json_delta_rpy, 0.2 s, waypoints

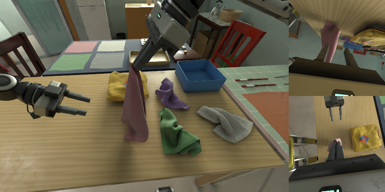R 383 -21 1083, 6 56 -82, 99 5 11, 2. L 405 178 913, 0 -86 -50, 100 -1 2, 49. Base. Head -6 46. Camera 120 -8 1234, 69 -7 -72, -10 -99 0

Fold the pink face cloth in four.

{"right": {"position": {"x": 0.9, "y": -4.1, "z": 17.0}, "rotation": {"roll": 0.3, "pitch": 3.5, "yaw": -2.5}, "grip": 0.00}, "left": {"position": {"x": -1.8, "y": 0.5, "z": -1.5}, "rotation": {"roll": -2.9, "pitch": 0.8, "yaw": -0.5}}, "base": {"forward": -0.1, "left": 0.0, "turn_left": 0.0}}
